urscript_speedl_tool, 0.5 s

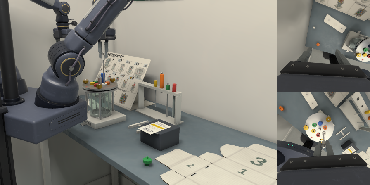R -162 203 1336, 0 100 0, 100 0 -2, 14. L -399 218 1569, 0 100 0, 80 0 -60, 82. Base. Camera 1290, 0 27 96, 100 0 0

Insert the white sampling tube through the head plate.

speedl(in_tool([0.000, 0.001, 0.153, -0.01, 0.01, 0.00]), a=5) # right
rq_move(255) # right
speedl(in_tool([0.000, 0.000, 0.000, 0.00, 0.00, 0.00]), a=5) # left
rq_move(65) # left
set_base([0.000, 0.000, 0.000])
